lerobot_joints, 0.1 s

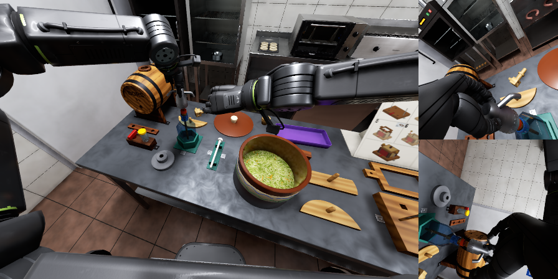R joints 132 41 -120 127 67 -16 -14, 470 4 306, 78 25 -58, -31 95 0, 36, tips 13 6 105, 13 73 106, 5 37 62, -8 33 55, -18 33 50. L joints 126 33 -116 98 83 -69 74, 585 135 285, 0 0 -100, -99 -16 0, 21, tips 13 -22 104, 19 -55 106, 6 -55 106, -9 -36 47, -18 -35 43. Torso joints 700. Base. Head 3 49. Camera 132 5 547, 66 4 -75, 6 -100 0
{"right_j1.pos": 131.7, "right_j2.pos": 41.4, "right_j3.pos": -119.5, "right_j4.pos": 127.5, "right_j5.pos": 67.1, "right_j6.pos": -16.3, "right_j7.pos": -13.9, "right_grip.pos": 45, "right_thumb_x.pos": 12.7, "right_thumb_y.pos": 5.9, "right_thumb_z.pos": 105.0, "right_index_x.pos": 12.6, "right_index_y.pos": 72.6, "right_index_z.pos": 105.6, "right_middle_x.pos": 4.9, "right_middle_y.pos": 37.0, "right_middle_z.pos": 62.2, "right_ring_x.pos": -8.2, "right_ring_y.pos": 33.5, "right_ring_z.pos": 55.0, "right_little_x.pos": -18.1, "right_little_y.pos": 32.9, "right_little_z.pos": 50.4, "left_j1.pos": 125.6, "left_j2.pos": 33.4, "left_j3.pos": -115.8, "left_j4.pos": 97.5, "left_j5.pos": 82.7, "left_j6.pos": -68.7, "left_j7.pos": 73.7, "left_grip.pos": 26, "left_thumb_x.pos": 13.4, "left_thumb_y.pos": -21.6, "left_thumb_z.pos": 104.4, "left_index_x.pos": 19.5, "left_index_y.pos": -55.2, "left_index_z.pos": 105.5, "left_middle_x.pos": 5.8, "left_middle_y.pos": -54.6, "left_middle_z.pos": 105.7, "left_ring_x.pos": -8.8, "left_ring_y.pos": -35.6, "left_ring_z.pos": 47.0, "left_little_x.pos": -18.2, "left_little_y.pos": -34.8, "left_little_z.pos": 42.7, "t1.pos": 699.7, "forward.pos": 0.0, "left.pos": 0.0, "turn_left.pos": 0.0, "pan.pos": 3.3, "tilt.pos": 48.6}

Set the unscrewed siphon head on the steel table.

{"right_j1.pos": 131.7, "right_j2.pos": 41.4, "right_j3.pos": -119.5, "right_j4.pos": 127.5, "right_j5.pos": 67.0, "right_j6.pos": -16.4, "right_j7.pos": -13.8, "right_grip.pos": 45, "right_thumb_x.pos": 12.8, "right_thumb_y.pos": 5.9, "right_thumb_z.pos": 105.0, "right_index_x.pos": 12.7, "right_index_y.pos": 72.2, "right_index_z.pos": 105.6, "right_middle_x.pos": 4.9, "right_middle_y.pos": 37.0, "right_middle_z.pos": 62.1, "right_ring_x.pos": -8.3, "right_ring_y.pos": 33.6, "right_ring_z.pos": 55.7, "right_little_x.pos": -17.9, "right_little_y.pos": 32.9, "right_little_z.pos": 50.5, "left_j1.pos": 125.4, "left_j2.pos": 34.6, "left_j3.pos": -116.0, "left_j4.pos": 97.0, "left_j5.pos": 82.7, "left_j6.pos": -68.3, "left_j7.pos": 72.1, "left_grip.pos": 7, "left_thumb_x.pos": 14.6, "left_thumb_y.pos": -41.7, "left_thumb_z.pos": 98.0, "left_index_x.pos": 18.1, "left_index_y.pos": -44.5, "left_index_z.pos": 102.3, "left_middle_x.pos": 5.2, "left_middle_y.pos": -44.2, "left_middle_z.pos": 101.3, "left_ring_x.pos": -8.5, "left_ring_y.pos": -35.4, "left_ring_z.pos": 47.2, "left_little_x.pos": -17.8, "left_little_y.pos": -34.4, "left_little_z.pos": 43.0, "t1.pos": 699.7, "forward.pos": 0.2, "left.pos": 0.0, "turn_left.pos": 0.0, "pan.pos": 3.2, "tilt.pos": 48.5}
